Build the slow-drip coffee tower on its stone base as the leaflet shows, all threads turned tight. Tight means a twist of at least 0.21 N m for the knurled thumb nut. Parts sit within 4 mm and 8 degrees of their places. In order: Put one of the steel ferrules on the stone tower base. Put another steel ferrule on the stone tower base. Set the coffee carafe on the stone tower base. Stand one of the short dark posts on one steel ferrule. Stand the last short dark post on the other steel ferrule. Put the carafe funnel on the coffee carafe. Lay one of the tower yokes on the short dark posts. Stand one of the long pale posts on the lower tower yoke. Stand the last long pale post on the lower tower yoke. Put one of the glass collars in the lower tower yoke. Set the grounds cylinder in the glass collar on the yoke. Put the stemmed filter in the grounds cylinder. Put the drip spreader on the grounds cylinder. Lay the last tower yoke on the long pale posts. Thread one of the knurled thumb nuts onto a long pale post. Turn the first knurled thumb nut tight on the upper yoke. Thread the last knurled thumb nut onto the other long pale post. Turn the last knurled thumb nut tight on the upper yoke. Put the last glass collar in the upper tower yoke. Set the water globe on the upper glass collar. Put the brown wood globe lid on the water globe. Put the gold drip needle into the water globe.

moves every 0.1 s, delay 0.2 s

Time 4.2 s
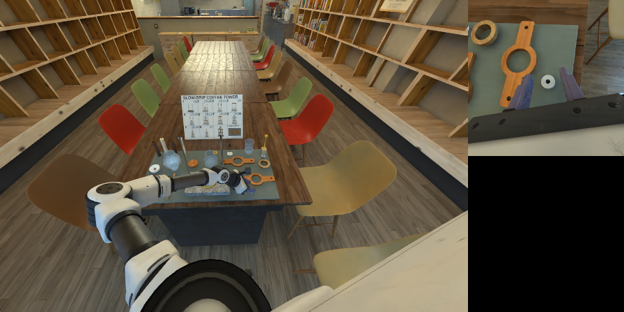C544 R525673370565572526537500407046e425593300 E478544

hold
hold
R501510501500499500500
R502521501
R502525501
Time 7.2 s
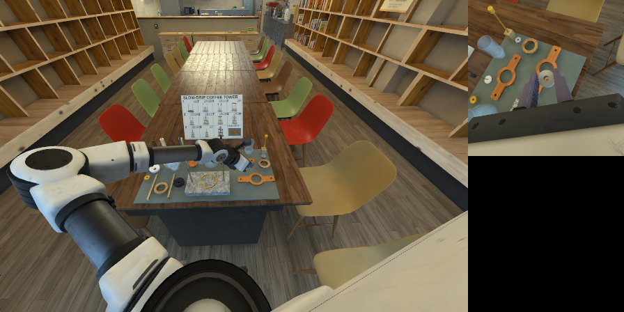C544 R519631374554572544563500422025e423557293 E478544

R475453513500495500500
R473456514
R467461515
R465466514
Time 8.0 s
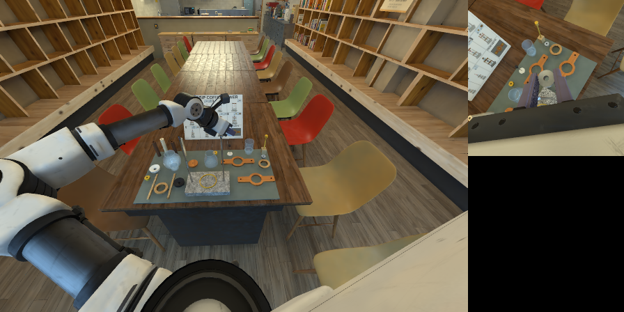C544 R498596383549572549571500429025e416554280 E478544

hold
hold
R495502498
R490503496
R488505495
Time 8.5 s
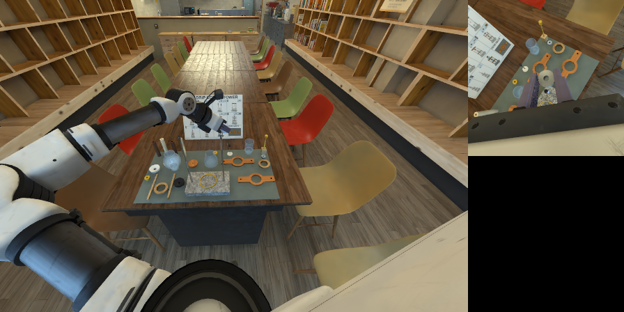C544 R495594384549572549571500429025e416555279 E478544

R490506496
R494507498
R498506500
R500505500
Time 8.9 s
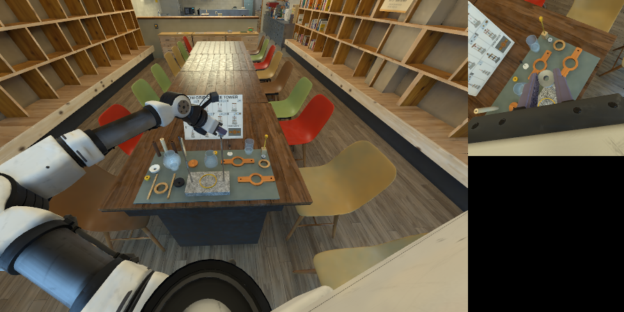C544 R491596382549572549571500429025e414557276 E478544

R500505500
R500506500
R500506500
hold
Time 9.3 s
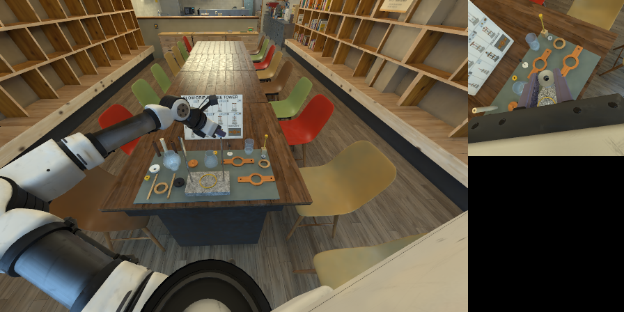C544 R490598382549572549571500429025e413558276 E478544

hold
hold
R500512500
R500524500
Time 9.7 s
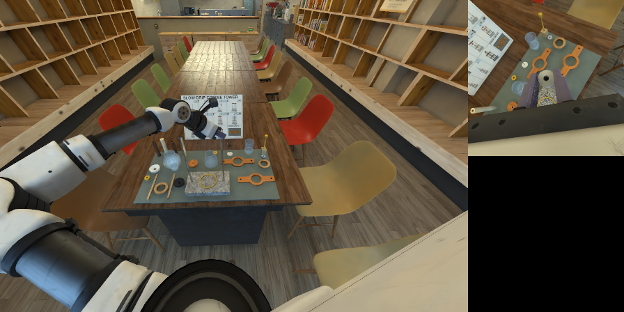C544 R490600382549572549571500429025e413558276 E478544

R500533500
R500535500
R500536500
R500536500
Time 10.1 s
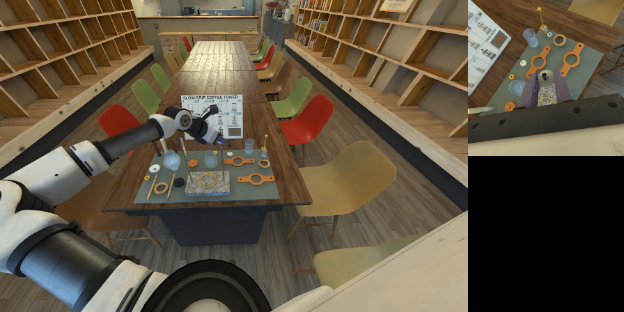C544 R490608382549572549571500429025e413562276 E478544

R500536500
R500537499
R500537499
R499536500
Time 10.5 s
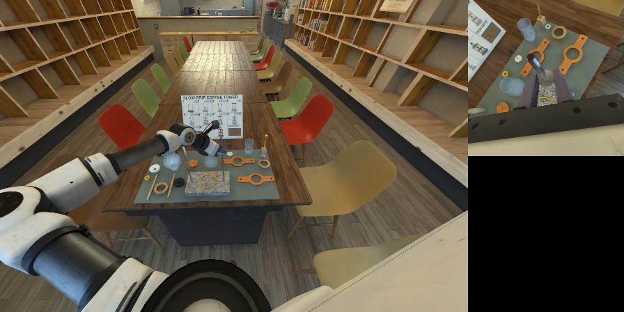C544 R490623383549572549571500429025e412568278 E478544

R499536500
R500537499
R501536499
R500536500
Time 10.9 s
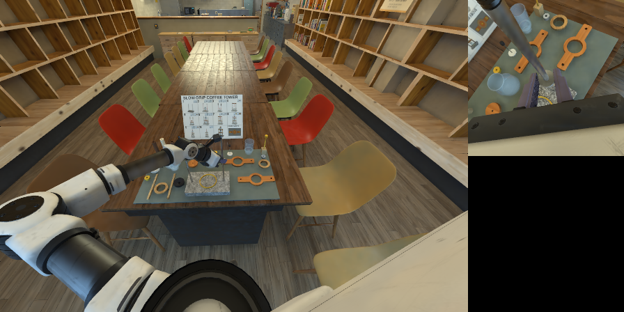C544 R490638383549572549571500429025e412575280 E478544

R500536500
R500536500
R500536500
R500536500
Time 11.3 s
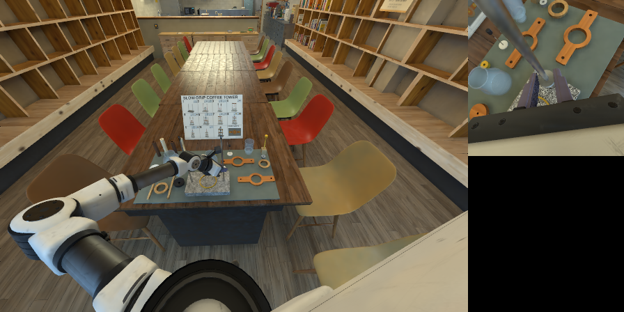C544 R490653383549572549571500429025e413583282 E478544

R499534500
R500531499
R500523499
R500514500
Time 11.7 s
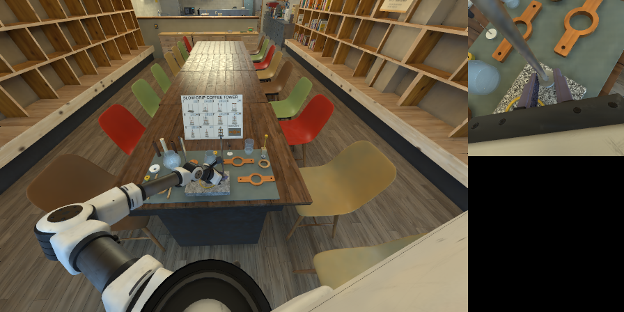C544 R490668383549572549571500429025e415592283 E478544

hold
R500501500
hold
hold
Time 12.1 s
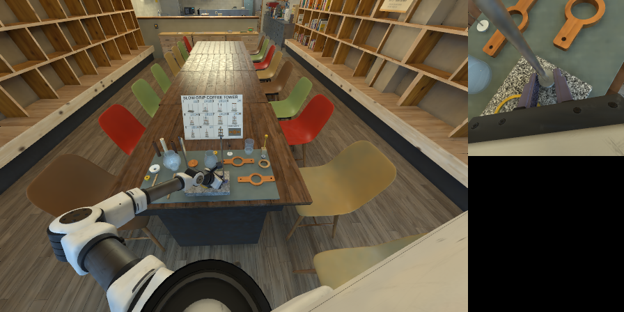C544 R490675383549572549571500430025e416596284 E478544

R500501500500500500514
hold
hold
hold
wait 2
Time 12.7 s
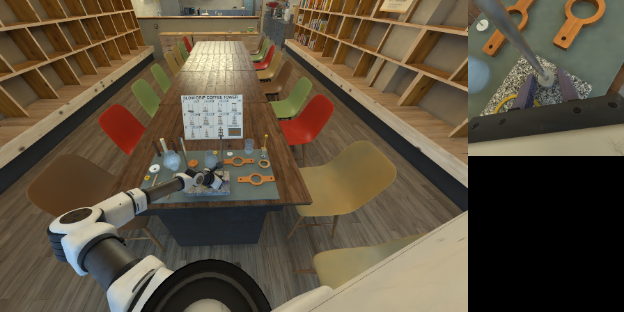C544 R490675383549572549571500430039e416596284 E478544

R497495497
R491487491
R488480486
R489476483500499500500
R497471480500497500507
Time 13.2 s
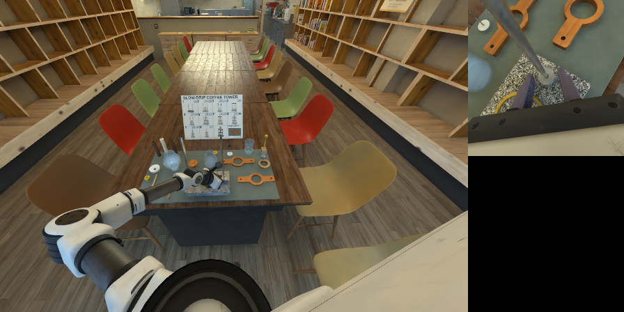C544 R488673381549572549571500430039e414594282 E478544

R507465476500494500500
R518463476500493500500
R525467482499492499500
R532472495499491499500
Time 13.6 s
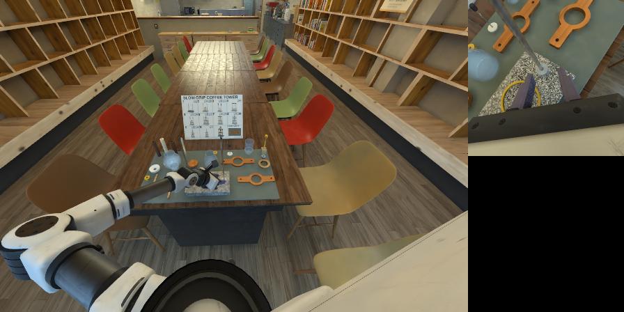C544 R487661373546572552574501433039e410585274 E478544

R538476509500490500500
R543481520500490500500
R544486528500489500500e525520549
R543492534500488500500e532518554
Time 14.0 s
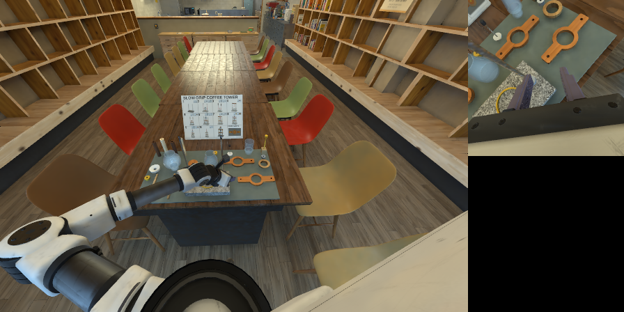C544 R499649370540572557582500443046e411589275 E478544

R541497538501488500500e537517553
R538504540501489500500e540516549
R535510542500489500500e543516545
R532516544500490500500e544515540
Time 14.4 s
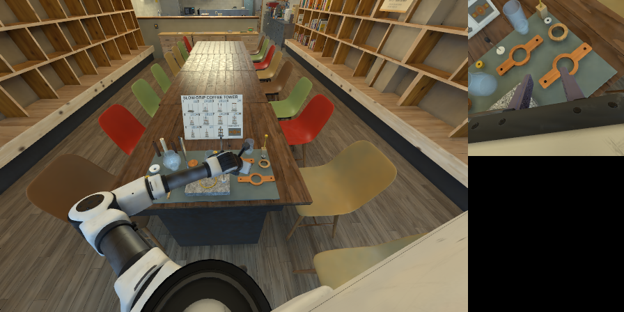C544 R516645383530572562590500456046e423596296 E478544

R530520544500491500500e545515535
R527522544501493500500e544512530
R526524544501495500500
R525526544
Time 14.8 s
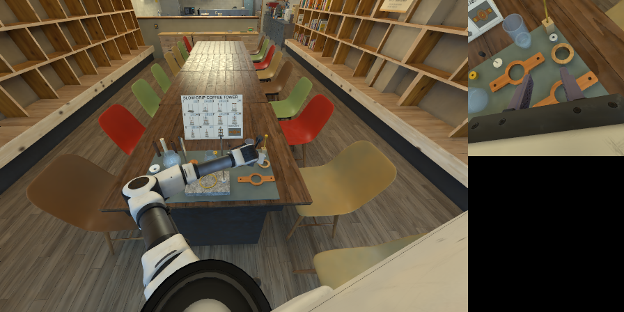C544 R530650400521572566595499470046e441602313 E478544

R524528544
R522529544
R521529543
R518526538
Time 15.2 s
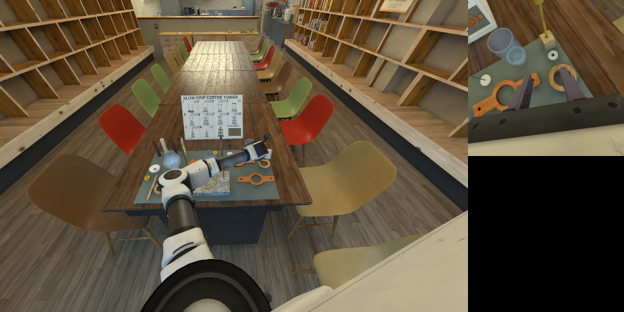C544 R541661418518572567597499474046e460606323 E478544

R514521530
R507514519
R502505509
hold
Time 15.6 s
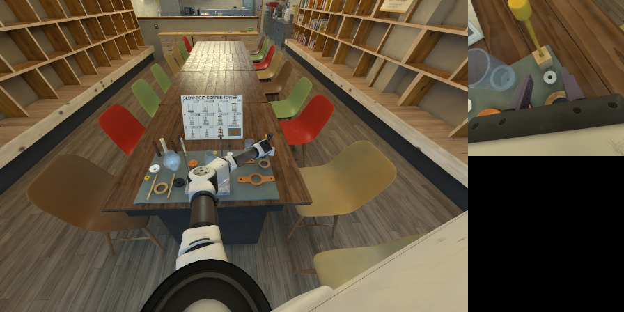C544 R549672433518572567597499474046e479609328 E478544

R499499501
hold
R500506501
R501517500
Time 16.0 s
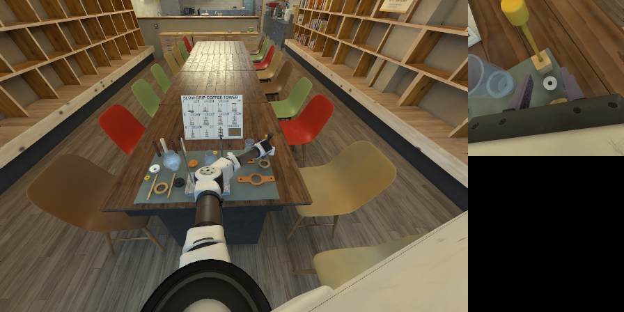C544 R550673435519572567597499474046e482610328 E478544

R501524499
R500523499
R499515500
hold
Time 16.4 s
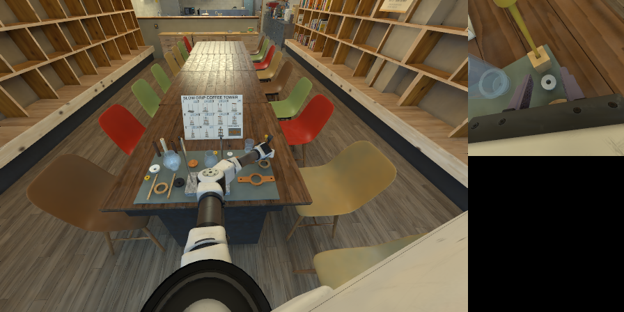C544 R550678435519572567597499474046e484612328 E478544

hold
R500500500
R500500500500500500460
R500500500500500500460
R500500500500500500460
hold
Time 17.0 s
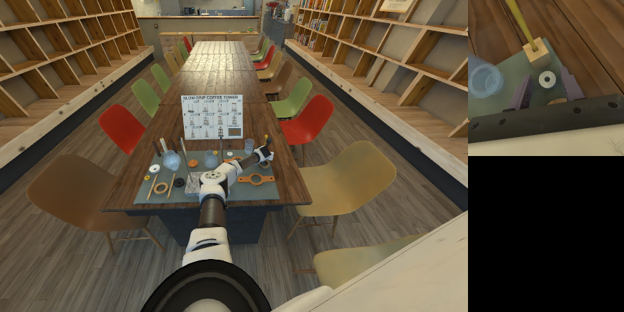C544 R550682435519572567597499474046e485614327 E478544

R500500500500500500460
hold
hold
hold
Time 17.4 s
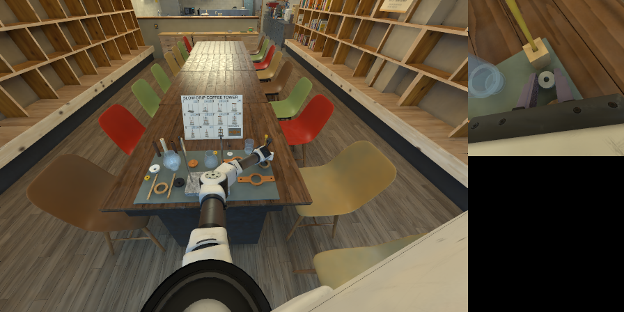C544 R550682435519572567597499474027e485614327 E478544

R500494500
R499484499
R494470497
R486459492e467480501
R479452489
R476451486
